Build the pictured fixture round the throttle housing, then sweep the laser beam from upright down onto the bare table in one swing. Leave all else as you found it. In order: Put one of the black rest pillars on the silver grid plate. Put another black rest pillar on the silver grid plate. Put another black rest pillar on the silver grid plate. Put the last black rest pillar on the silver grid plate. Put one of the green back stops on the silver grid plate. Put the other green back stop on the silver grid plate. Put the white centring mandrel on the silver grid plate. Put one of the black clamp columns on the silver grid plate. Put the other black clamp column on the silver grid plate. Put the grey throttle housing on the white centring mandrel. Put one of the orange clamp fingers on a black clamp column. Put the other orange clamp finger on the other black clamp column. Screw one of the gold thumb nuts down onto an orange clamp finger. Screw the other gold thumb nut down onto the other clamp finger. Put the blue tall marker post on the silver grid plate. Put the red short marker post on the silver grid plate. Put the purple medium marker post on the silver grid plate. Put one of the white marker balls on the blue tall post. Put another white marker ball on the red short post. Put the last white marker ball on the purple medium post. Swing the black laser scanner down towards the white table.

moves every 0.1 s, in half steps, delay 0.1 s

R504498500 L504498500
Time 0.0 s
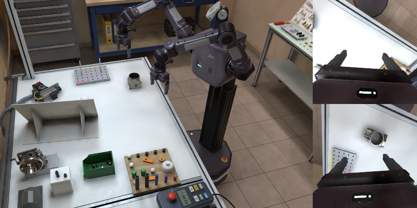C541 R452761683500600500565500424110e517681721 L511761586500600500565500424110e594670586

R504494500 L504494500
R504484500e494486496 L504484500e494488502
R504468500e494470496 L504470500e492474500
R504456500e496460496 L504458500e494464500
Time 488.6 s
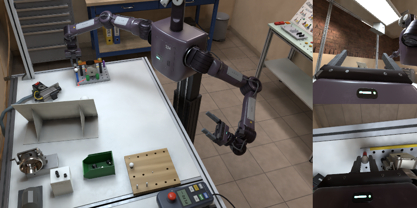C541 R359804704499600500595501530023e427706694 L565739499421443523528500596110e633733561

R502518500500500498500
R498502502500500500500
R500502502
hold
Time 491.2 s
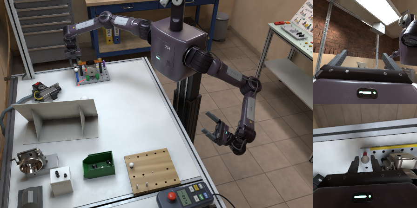C541 R358803704500600500595500530035e428706694 L564739499421443523528500596110e633733561

R501438484500500506500
R500422464499500512500
R502412436497502518500
R504412410495502520500
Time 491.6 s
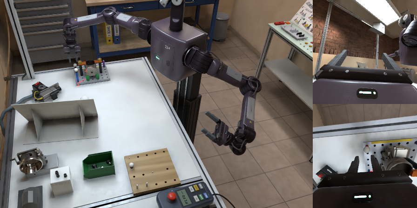C541 R358790699494600499595506530035e432702701 L564739499421443523528500596110e633733561

R509428390493502518500
R516450377491502511500
R524470367490504505500
R532482366490504501500
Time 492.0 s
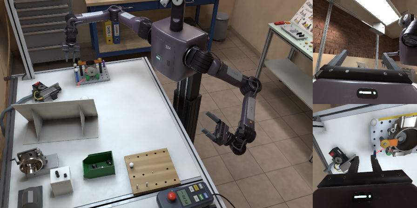C541 R360776674482598494594519527035e439702708 L564739499421443523528500596110e633733561

R542486370488502499500
R552486373486502497500
R560486377486502497500
R564486378486502495500
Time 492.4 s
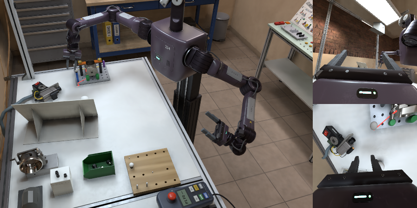C541 R370773645482597486595521523035e436701705 L564739499421443523528500596110e633733561

R569486382486502493500e478486473 Le500500498
R575488386488502493500e478482471
R583486393489502491500
R594488402489502489500
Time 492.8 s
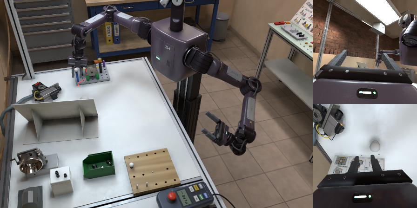C541 R388770616487596477597518519035e430698698 L564739499421443523528500596110e633733561

R604486410489502487500
R609486419493502486500
R617486431499502486500
R622488441503502486500e473482448
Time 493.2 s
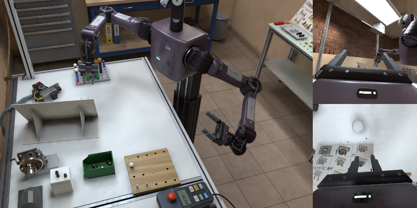C541 R409767600494596473598511517035e427697692 L564739499421443523528500596110e633733561

R621488449505502484500e474478440
R613488457507502486500e476474432
R586490471507502490500e483472445
R555494483504502492500e493474459
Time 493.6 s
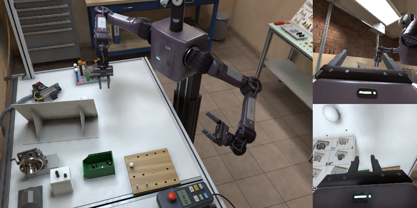C541 R436765589504597478599500515035e420690676 L564739499421443523528500596110e633733561

R526496494
hold
R500500504
hold
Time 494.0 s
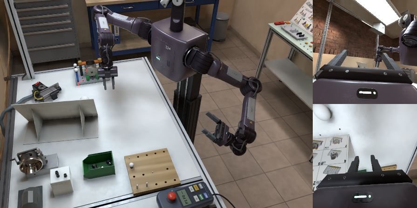C541 R439764588505598479599498515035e420689674 L564739499421443523528500596110e633733561

hold
hold
hold
R500500504
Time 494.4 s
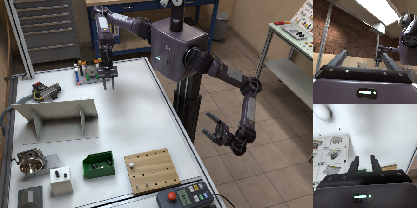C541 R439765587506598479599498515035e420689674 L564739499421443523528500596110e633733561

hold
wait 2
B500503502
B502513509
B503526519
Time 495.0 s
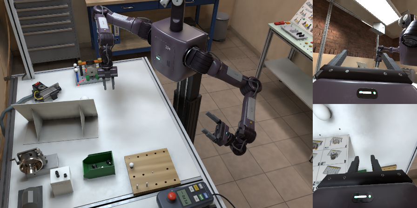C541 R439765587506598479599498515035e420689673 L565739499421443523528500596110e633733560

B504537528
B505546534
B506551537
B506551537
